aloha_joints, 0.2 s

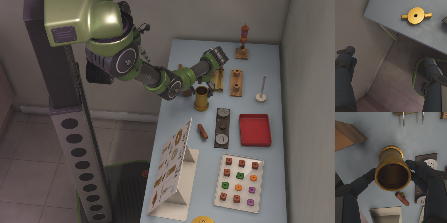R joints -38 29 49 -148 99 -122, 451 136 851, 2 -2 -100, 93 -36 3, 48, tips 0 -32 144, 12 33 146, -12 34 146. L joints 71 -33 133 29 -113 22, 229 385 965, 38 30 -88, 8 -95 -29, 126, tips 0 75 145, 12 -74 147, -12 -74 147. Torso joints 750. Base. Camera 89 -1247 2409, 9 64 -76, 98 -18 -3
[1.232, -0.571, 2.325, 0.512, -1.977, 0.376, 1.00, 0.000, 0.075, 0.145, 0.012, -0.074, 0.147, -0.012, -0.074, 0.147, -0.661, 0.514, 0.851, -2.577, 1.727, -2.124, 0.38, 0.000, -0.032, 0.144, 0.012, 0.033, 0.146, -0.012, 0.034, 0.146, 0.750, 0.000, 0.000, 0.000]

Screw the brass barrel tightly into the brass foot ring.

[1.230, -0.571, 2.325, 0.512, -1.976, 0.378, 1.00, 0.000, 0.075, 0.145, 0.012, -0.074, 0.147, -0.012, -0.074, 0.147, -0.661, 0.513, 0.842, -2.578, 1.720, -2.129, 0.26, 0.000, 0.000, 0.132, 0.012, 0.005, 0.138, -0.012, 0.005, 0.137, 0.750, 0.000, 0.000, 0.000]
